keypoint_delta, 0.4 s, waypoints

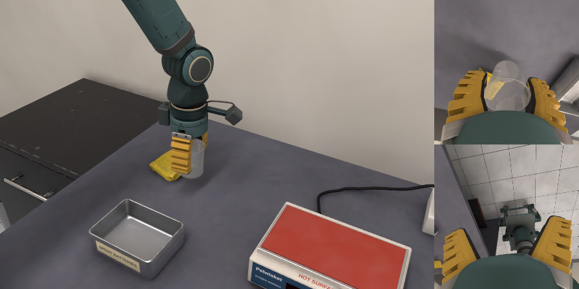R -14 275 -24, 0 100 0, -50 0 -87, 87. L -44 461 646, 0 100 0, -32 0 -95, 56. Camera 537, 1 56 83, 100 -2 0

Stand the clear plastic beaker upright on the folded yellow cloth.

R500500500 L468502555502500503499500495
